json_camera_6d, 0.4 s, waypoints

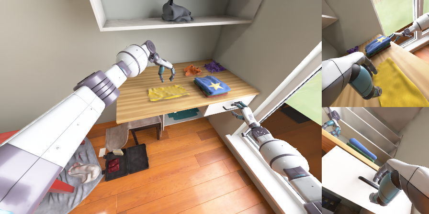R 592 14 875, -20 -31 93, -9 -94 -33, 40, tips 21 27 153, 30 88 154, 6 88 154. L 47 -215 833, 8 74 67, -97 22 -14, 46, tips 21 -25 153, 30 -91 155, 6 -91 154. Base. Head 0 46. Camera 1351, 0 -69 -72
{"right": {"position": [0.592, 0.014, 0.875], "rotation": [-0.976, 0.153, -0.155, -0.094, -0.938, -0.333], "gripper": 0.040, "thumb": [0.021, 0.027, 0.153], "index": [0.030, 0.088, 0.154], "middle": [0.006, 0.088, 0.154]}, "left": {"position": [0.047, -0.215, 0.833], "rotation": [0.250, 0.632, -0.733, -0.965, 0.222, -0.137], "gripper": 0.046, "thumb": [0.021, -0.025, 0.153], "index": [0.030, -0.091, 0.155], "middle": [0.006, -0.091, 0.154]}, "base": [0.000, 0.000, 0.000], "head": [0.000, 0.804]}

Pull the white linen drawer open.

{"right": {"position": [0.592, 0.014, 0.875], "rotation": [-0.976, 0.152, -0.154, -0.094, -0.939, -0.332], "gripper": 0.031, "thumb": [0.021, 0.032, 0.153], "index": [0.030, 0.084, 0.154], "middle": [0.006, 0.083, 0.154]}, "left": {"position": [0.047, -0.215, 0.833], "rotation": [0.249, 0.632, -0.733, -0.965, 0.222, -0.136], "gripper": 0.046, "thumb": [0.021, -0.025, 0.153], "index": [0.029, -0.091, 0.155], "middle": [0.006, -0.091, 0.154]}, "base": [0.000, 0.000, 0.000], "head": [0.001, 0.804]}
